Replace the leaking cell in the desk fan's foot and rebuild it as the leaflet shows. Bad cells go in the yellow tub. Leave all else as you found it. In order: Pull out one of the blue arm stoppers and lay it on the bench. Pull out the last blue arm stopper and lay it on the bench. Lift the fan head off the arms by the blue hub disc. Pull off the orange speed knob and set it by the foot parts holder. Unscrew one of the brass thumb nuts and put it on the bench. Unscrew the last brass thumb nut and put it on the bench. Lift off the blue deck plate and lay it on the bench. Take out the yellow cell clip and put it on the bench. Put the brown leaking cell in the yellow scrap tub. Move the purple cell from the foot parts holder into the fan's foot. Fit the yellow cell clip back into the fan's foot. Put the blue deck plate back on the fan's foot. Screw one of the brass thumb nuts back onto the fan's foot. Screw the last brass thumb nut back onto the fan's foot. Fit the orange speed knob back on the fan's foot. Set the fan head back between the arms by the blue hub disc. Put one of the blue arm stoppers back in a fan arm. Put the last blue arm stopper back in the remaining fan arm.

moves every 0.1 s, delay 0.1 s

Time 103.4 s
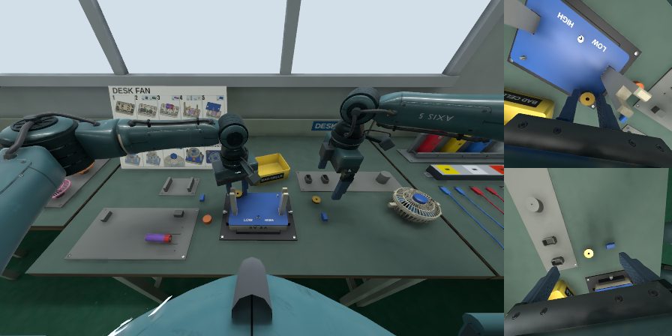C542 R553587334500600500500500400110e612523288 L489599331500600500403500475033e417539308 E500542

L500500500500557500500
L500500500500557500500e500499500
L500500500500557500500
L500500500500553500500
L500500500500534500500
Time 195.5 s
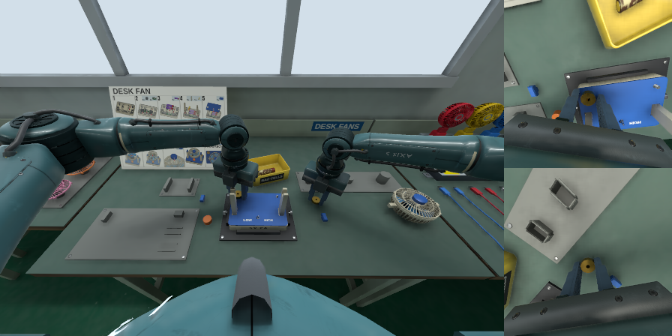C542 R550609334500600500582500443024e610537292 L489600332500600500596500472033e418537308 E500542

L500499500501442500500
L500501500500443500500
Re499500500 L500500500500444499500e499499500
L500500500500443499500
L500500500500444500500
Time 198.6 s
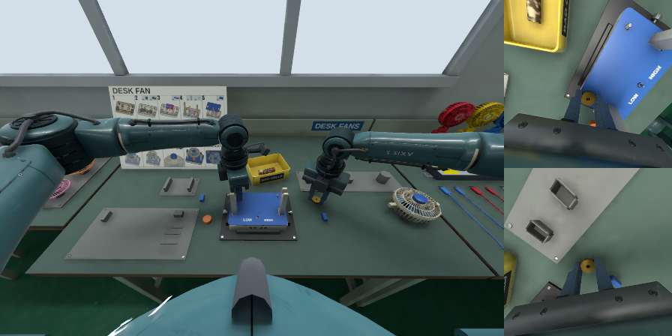C542 R550610334500600500582500443024e610535292 L489600331500600500515500401023e418538308 E500542

L500500500500553500500
Re500501500 L500500500500552500500e500498500
L500500500500553500500
L500500500500550500500
L500500500500531500500
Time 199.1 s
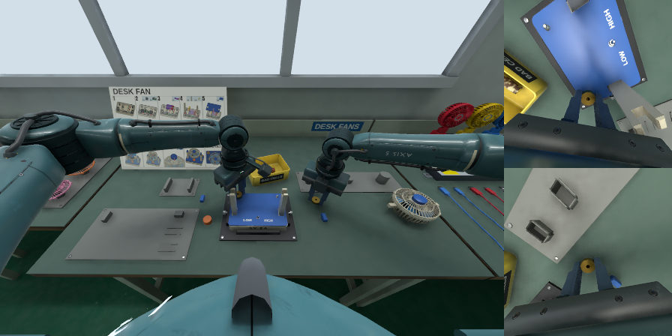C542 R550610334500600500582500443024e610536292 L489600331500600500427500432023e418538308 E500542

L500500500500512500500
hold
hold
L500500500500523500500
Re500501500 L500500500500542500500e500498500
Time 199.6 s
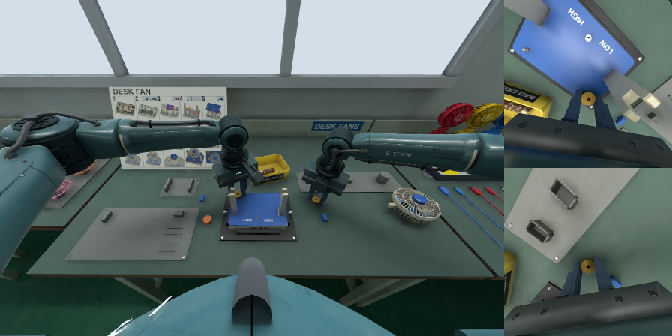C542 R550610334500600500582500443024e610536292 L489600332500600500411500455023e418539308 E500542

L500500500500533500500
L500500499500513500500
hold
hold
L500500500500523500500
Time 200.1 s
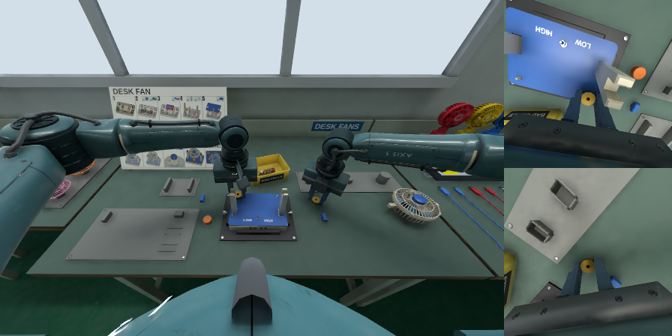C542 R550610334500600500582500443024e610536292 L489601331500600500400500494023e418538308 E500542

L500500500500542500500
L500500500500532500500
L500500500500512500500
hold
hold
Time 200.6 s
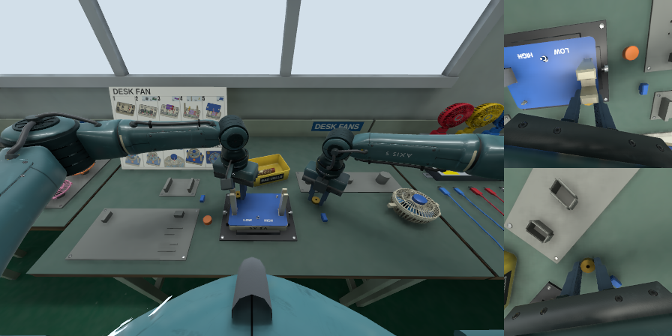C542 R550610334500600500582500443024e610536292 L489601332500600500406500535023e418539308 E500542

L500500499500523500500
L500500500500542500500e500498501
L500500500500533500500
L500500500500513500500
hold
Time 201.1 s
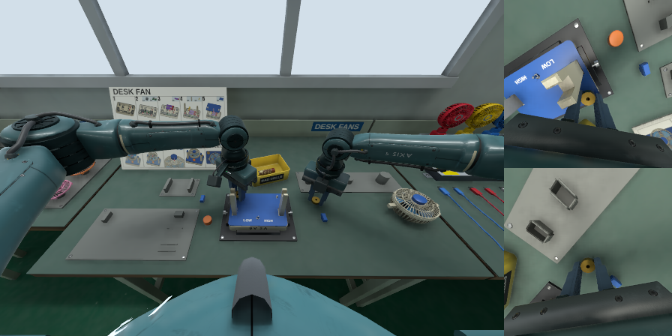C542 R550610334500600500582500443024e610536292 L489601332500600500426500567023e418539308 E500542

hold
L500500500500509500500
L500500500500516500500
L500500500500513500500
hold
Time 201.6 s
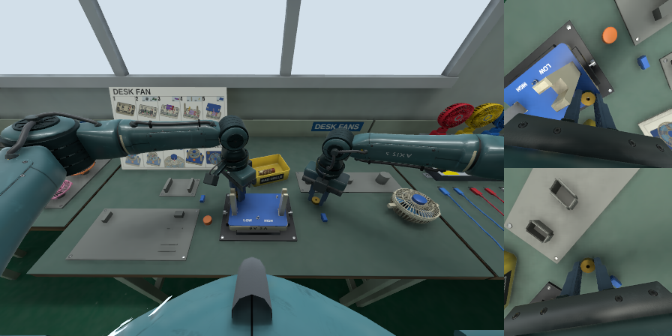C542 R550610334500600500582500443024e610536292 L489601331500600500435500576023e418539308 E500542

hold
L500500500500501500516
hold
hold
hold
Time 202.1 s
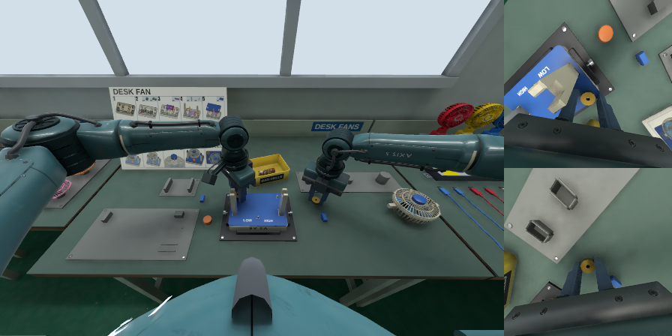C542 R550610334500600500582500443024e610536292 L489601331500600500438500578038e418539308 E500542

L500498500
L500492500
L500485500500499500500
L499480499500493500500
L499479499500486500500
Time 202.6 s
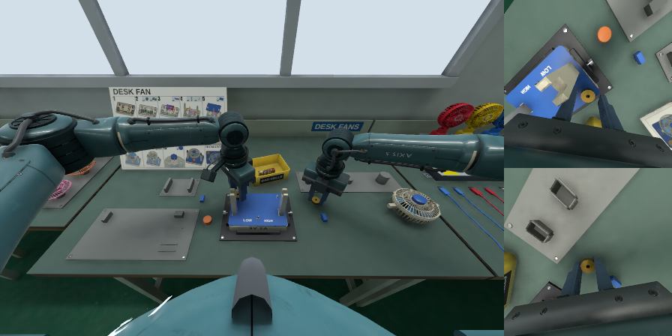C542 R550610334500600500582500443024e610536292 L489598331500600500438500578039e418537308 E500542

L499479499500482500500
L498480499500481500500e498485498
L497481499500480500500e498487498
L497483498500480500500e498490498
L497484497500481500500e498490498
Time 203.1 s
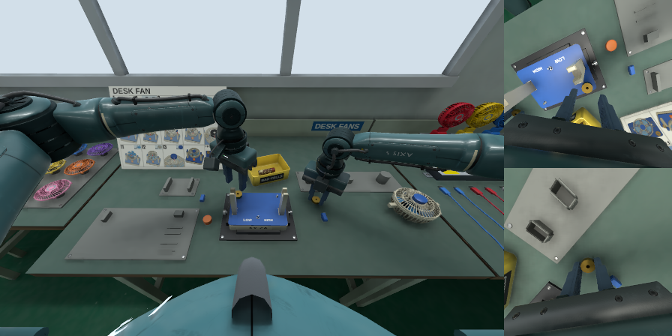C542 R550610334500600500582500443024e610536292 L488586331500600500417500556039e416531307 E500542

L495486497500481500500
L495487496500481500500
L494488496500481500500
L493490496500481500500
L493491495500481500500
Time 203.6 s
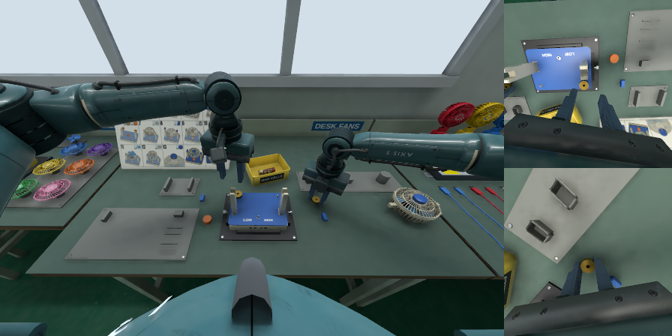C542 R550610334500600500582500443024e610536292 L486579329500600500403500523039e414526306 E500542

L493492494500481500500
L492493494500481500500
L490495494499481500500e490493494
L490497493499481500500
L489498492500481500500
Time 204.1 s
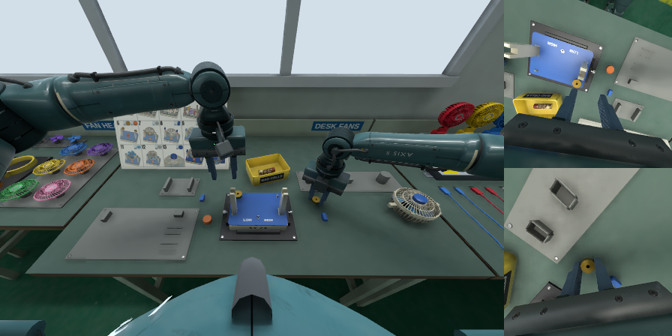C542 R550610334500600500582500443024e610536292 L482575326500600500401500488039e410524303 E500542

L489499492500481500500
L489501493500481500500
R500499500 L490502493500481500500
R500493500 L490503493500481500500
R498485500 L490504493500481500500
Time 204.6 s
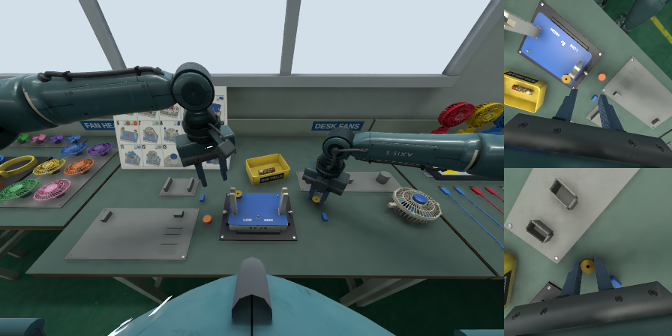C542 R550609334500600500582500443024e610536292 L476575322500600500411500455039e404523300 E500542

R486476499 L491506493500481500500e491498494
R472470498 L492507494499481500500
R462469498 L493508495499481500500
R457471497 L493511495500481500500
R456474497 L494512496500481500500
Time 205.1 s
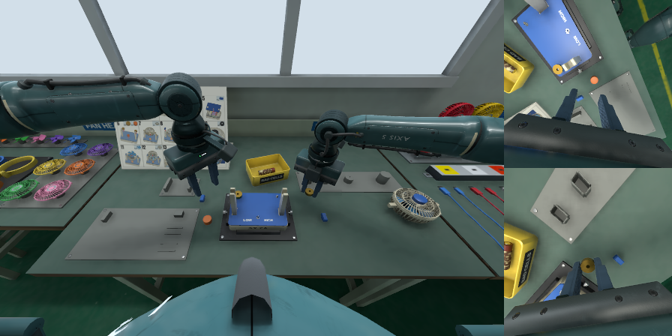C542 R540597333500600500582500443024e604531296 L472578319500600500432500427039e399523297 E500542

R457477497e467486518 L495512496500481500500
R462485497e469488515 L495514497500481500500
R470493498 L495515497500481500500
R483502499 L497516497500481500500
R494507500 L498518498500481500500e499505500
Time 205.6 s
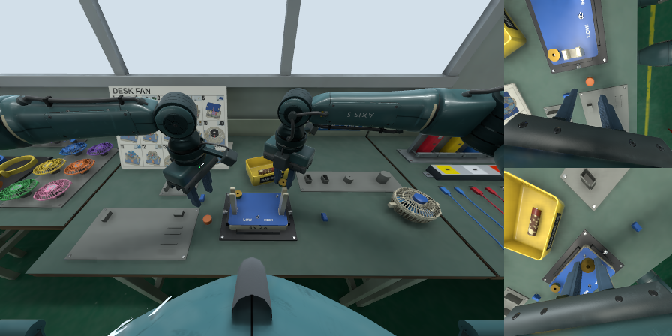C542 R519587331500600500582500443024e589525304 L469585317500600500462500408039e396526295 E500542

R500506500 L498520498500481500500e499504500
L498520499500482500500
L499518499500485500500
L500516500500488500500
L500514500500493500500
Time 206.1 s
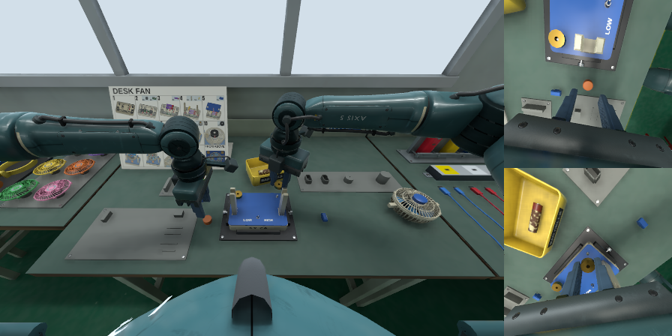C542 R517589331500600500582500443024e588526305 L468595316500600500494500400039e396529296 E500542

L500512500
L500507500
hold
hold
hold
R500507500
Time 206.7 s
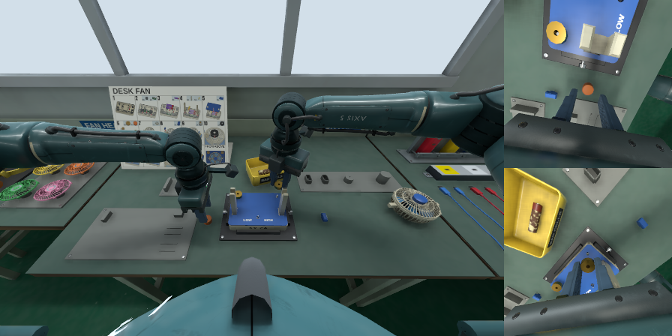C542 R517590331500600500582500443024e588526305 L468600316500600500500500400039e396532296 E500542

R500514501
R500518501
R501517501
R501515500
R500510500
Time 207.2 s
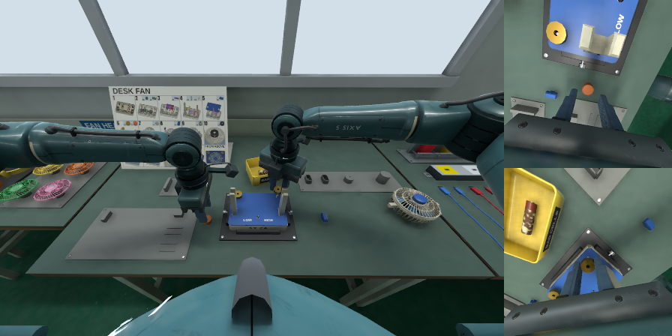C542 R518596332500600500582500443024e588529306 L468600316500600500500500400039e396532296 E500542

R500507500
R500505500
R500503500
R500502501
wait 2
R500500500
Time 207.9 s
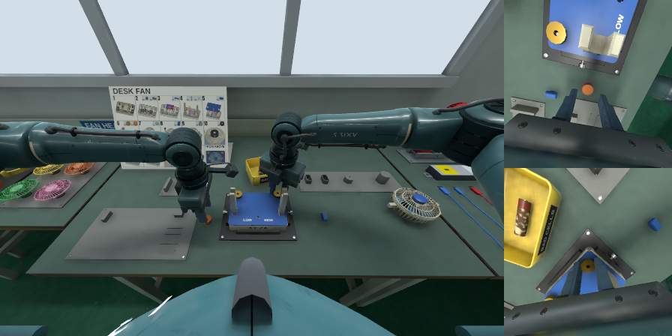C542 R518600332500600500582500443024e588531306 L468600316500600500500500400039e396532296 E500542

hold
hold
hold
R500501501500521499500
R500502501501542499500
R500502501501552499500
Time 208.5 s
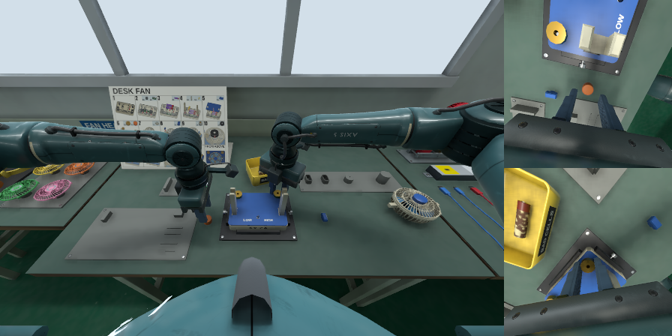C542 R518599331500600500576500435024e588531306 L468600316500600500500500400039e396532296 E500542

R500502501501552500500
R500502501501553500500e499496500
R500502501501552500500
R500502501501553499500
R500502501501552499500
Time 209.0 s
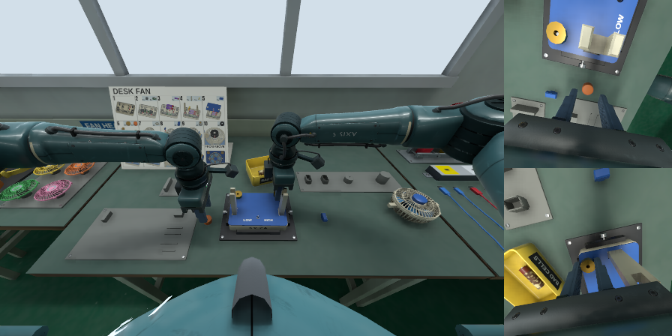C542 R518600332500600500492500400024e587530306 L468600316500600500500500400039e396532296 E500542

R500502501501553500500
R500502501501553500500
R500502501501552499500e498495500 L500500500
R500502501501552499500
R500502501501552499500
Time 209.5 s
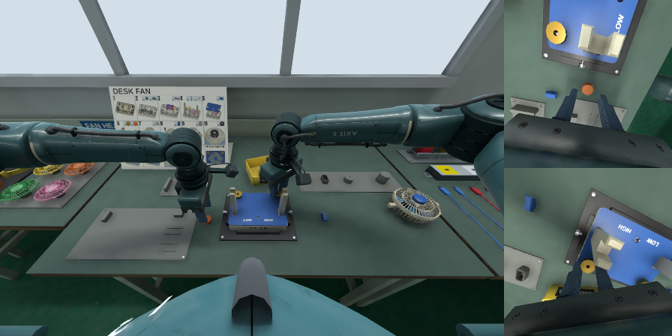C542 R518600332500600499414500448024e587529306 L468600316500600500500500400039e396532296 E500542

R500502501501553499500
R500502501501553499500
R500502501501552499500
R500502501501553499500e498494500
R500502501500553500500
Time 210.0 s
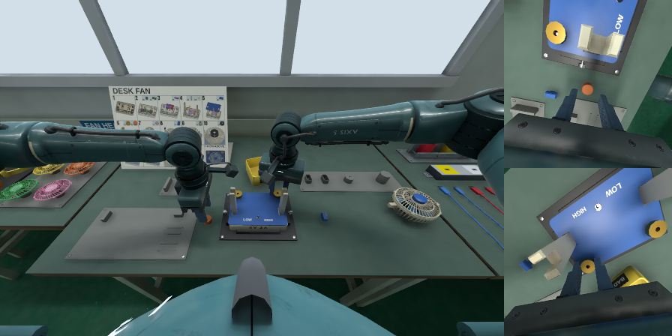C542 R518599332500600500408500539024e587527306 L468599316500600500500500400039e396532296 E500542

R499502501500553500500
R499502501501553500500
R499502501501553500500
R499502501501549500500e498495500
R499502501501531500500
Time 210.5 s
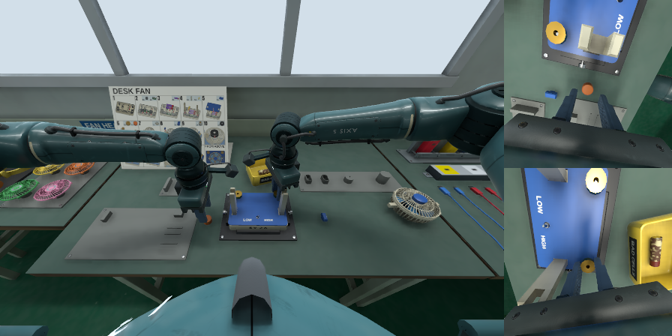C542 R518600332500600500478500598024e586525306 L468600316500600500500500400039e396532296 E500542

R499502501500512500500
R499502501500503500500
hold
hold
R500500500
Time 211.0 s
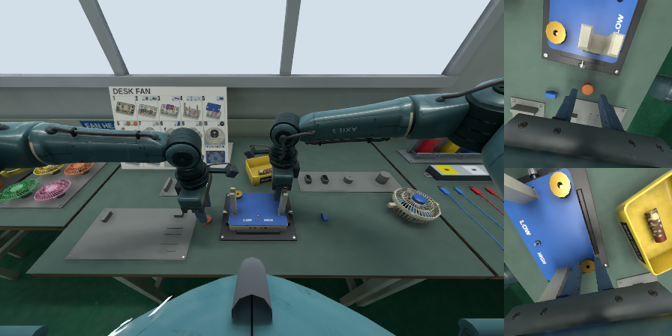C542 R518600332501600500506500600024e585524306 L468600316500600500500500400039e396532296 E500542

hold
hold
hold
R499501501500477500510
R499502501500454500500
R500501500500443500500
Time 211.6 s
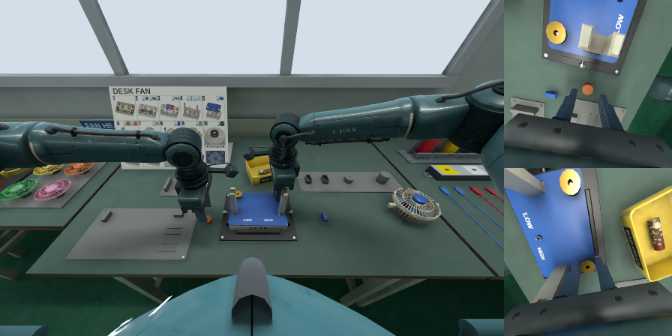C542 R518600332501600500485500599033e585524306 L468600316500600500500500400039e396532296 E500542

R501500500499443500500
R500500500499443500500
R500500500499443501500e501502500
R500500500500443501500
R501500500500442500500
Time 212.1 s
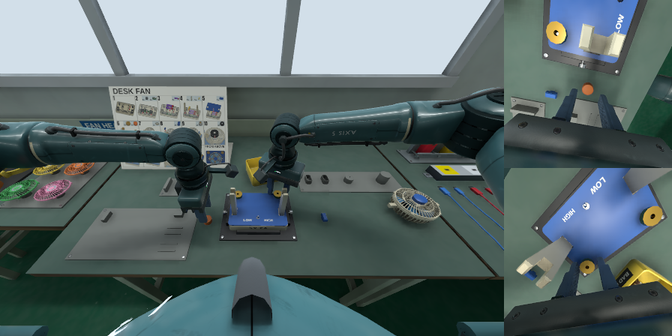C542 R518600332500600500407500537034e586527306 L468600316500600500500500400039e396532296 E500542

R500500500499443500500
R500500500499443500500
R500500500500443500500
R500500500500443500500e500501500
R500500500499443500500
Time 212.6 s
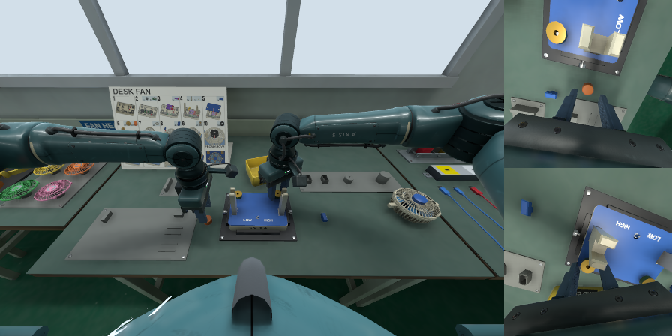C542 R518600332500600500421501439034e587530306 L468600316500600500500500400039e396532296 E500542

R500500500499443500500
R500500500499443500500
R500500500499443501500
R500500500499443501500e500500500
R501501500500444500500
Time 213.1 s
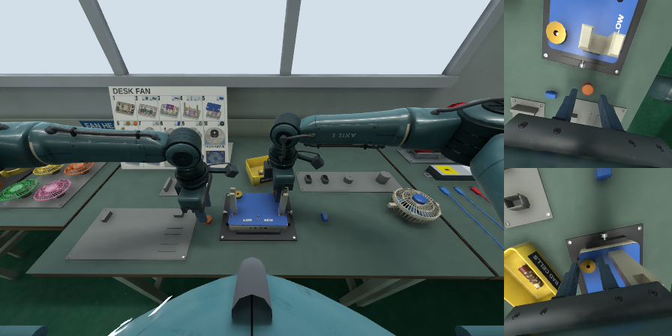C542 R518600332500600500513500401034e587531306 L468600316500600500500500400039e396532296 E500542

R500500500500442500500
R500500500499443500500
R500500500499443500500
R500500500499444500500
R500500500499443500500e500500500
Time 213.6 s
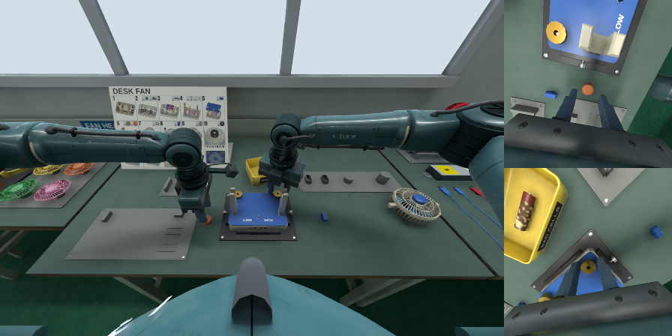C542 R518600332500600500592500460034e587532306 L468600316500600500500500400039e396532296 E500542

R500500500499443500500
R500500500500443500500
R500500500500443501500
R500501500499442500500
R500500500499447500500e500499500
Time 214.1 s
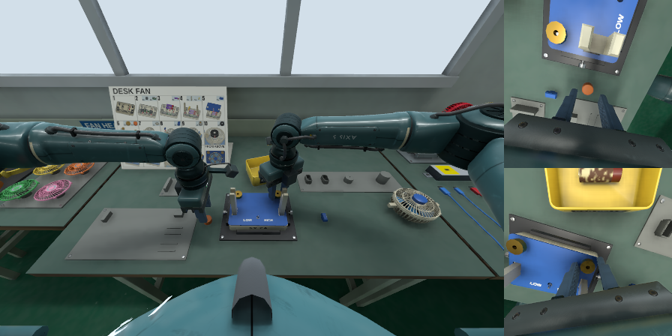C542 R518600332500600500581500559034e588533306 L468600316500600500500500400039e396532296 E500542

R499500500500466500500
hold
hold
hold
R500500500500523500483
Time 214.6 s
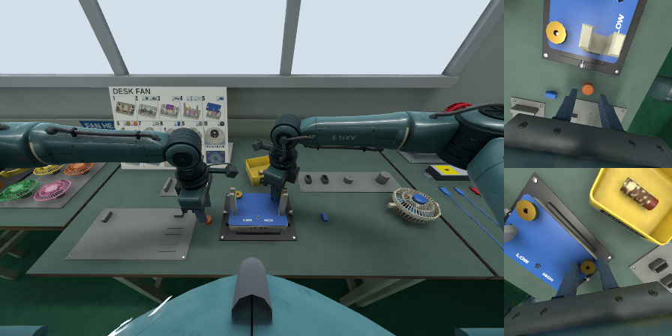C542 R518600332500600500551500586034e588533306 L468600316500600500500500400039e396532296 E500542

R500500500500546500500
R500500500500556500500
R500500500501557500500
R500500500501558500500e499496500
R500500500501557500492
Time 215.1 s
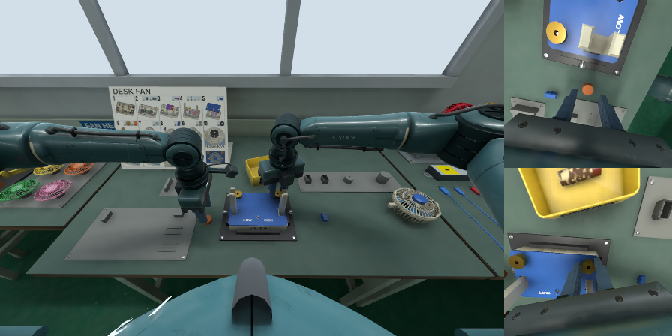C542 R518600332500600500598500520023e588533306 L468600316500600500500500400039e396532296 E500542

R500500500500557500500
R500500500500557500500
R500500500501556500500
R500500500501557500500e499495500
R500500500501558500500
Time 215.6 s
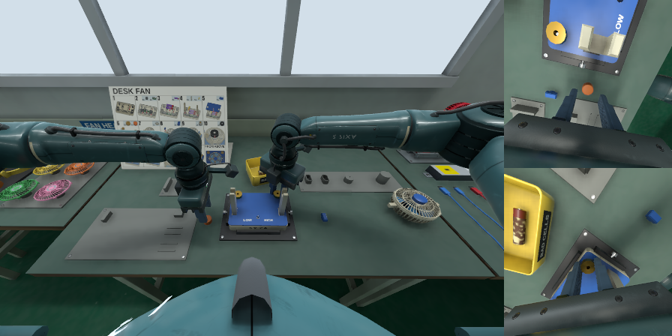C542 R518600332500600500568500426023e588532306 L468600316500600500500500400039e396532296 E500542

R499500500501558500500
R499500500501556500500
R499500501501557500500
R499500501501557499500e499496500
R499500501501557499500
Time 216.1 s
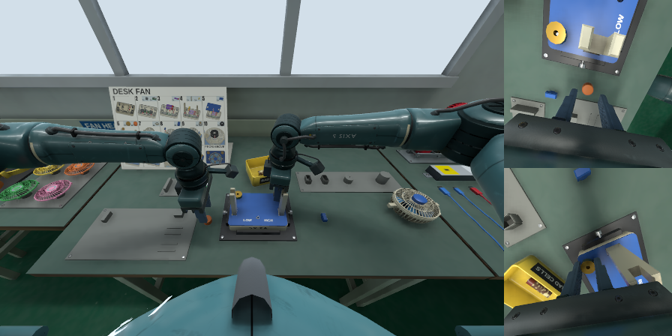C542 R518601331500600500471500404023e587531306 L468600316500600500500500400039e396532296 E500542

R499500501501558499500
R499500501501557500500
R499500501502556499500e498494500
R500500501502557499500
R500500501501557499500
